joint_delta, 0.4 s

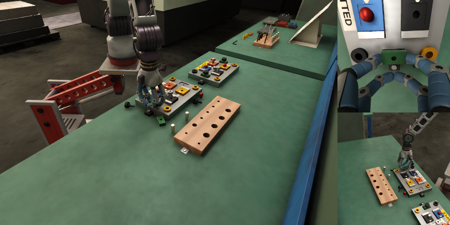R joints 65 28 121 0 32 -30, 473 -420 50, 0 1 -100, 81 -59 0, 38, tips 18 -26 147, 18 28 147, -18 7 141, -18 -6 141. Torso joints 414. Base. Camera 553 -1070 503, -1 79 -61, 100 3 2

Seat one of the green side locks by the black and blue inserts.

R500508500500492500485t500519494i500472491m500496498r500503499 B500500500
